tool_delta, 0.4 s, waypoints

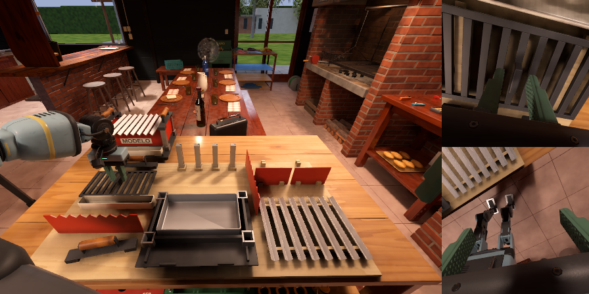R 338 191 154, 0 100 0, 96 0 -29, 110. L -376 472 492, 0 100 0, -100 0 -1, 30. Base. Head 17 34. Camera 525, 0 57 83, 100 0 0

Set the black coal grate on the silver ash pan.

R500500500 L500500512500500500500
